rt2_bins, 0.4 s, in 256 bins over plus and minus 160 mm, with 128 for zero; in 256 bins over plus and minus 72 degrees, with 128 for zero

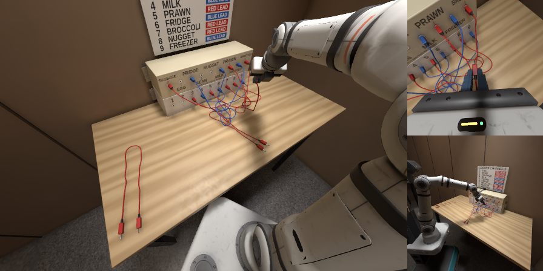R 580 214 186, 53 24 -82, 41 -91 0, 11. Base. Head 26 52. Camera -9 183 491, 56 27 -78, 43 -90 0

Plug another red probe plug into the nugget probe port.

0 103 206 127 128 128 170 255 128 128 128 128 128
